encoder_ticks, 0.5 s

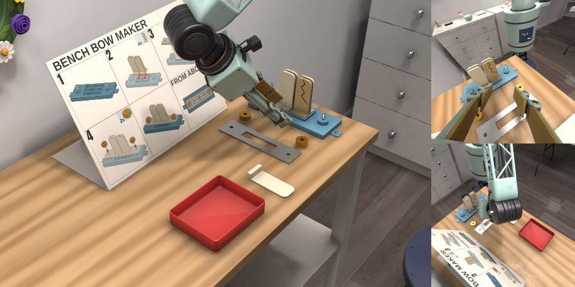R joints 20 54 84 -12 84 9, 649 -297 86, -68 3 -74, 31 92 -24, 64. Torso joints 121. Base. Camera 1419 653 881, -43 -68 -60, -85 53 1
2275,2657,3000,1915,3006,2152,64,121,0,0,2048

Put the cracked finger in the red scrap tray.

2237,2708,2959,1825,3138,2006,64,121,0,0,2048
